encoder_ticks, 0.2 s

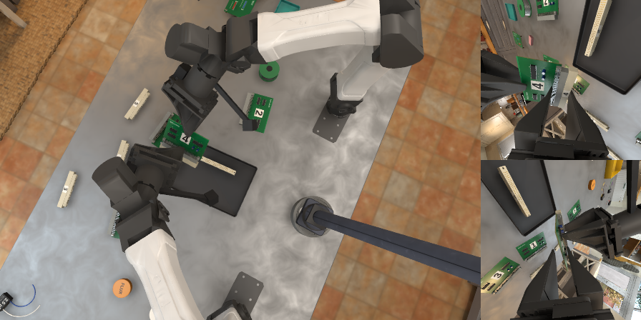R joints 27 -2 113 29 61 43, 339 -33 156, 27 69 -67, -3 70 71, 22. L joints 29 0 118 21 64 42, 343 27 121, 30 -67 -68, 6 73 -69, 29. Camera 164 73 866, 7 -14 -99, -88 -47 0
2359,2028,3334,2377,2739,2538,22,2378,2050,3396,2281,2776,2529,29

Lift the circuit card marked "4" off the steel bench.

2359,2028,3334,2375,2736,2539,0,2378,2050,3396,2281,2776,2529,26
